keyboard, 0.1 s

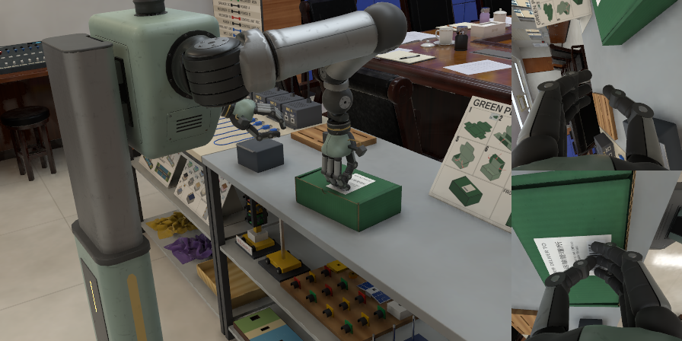R 186 643 1434, 4 100 3, -80 5 -60, 0, tips 0 -9 143, 23 1 145, 0 6 145, -23 1 145. L 28 553 1654, 89 46 5, -46 89 3, 18, tips 0 18 145, 23 -16 146, 0 -17 147, -23 -16 146. Base. Camera 738, -3 38 92, 100 7 0

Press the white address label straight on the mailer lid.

R> r1 L> thumb 0 2 0 index 0 -1 0 middle 0 -1 0
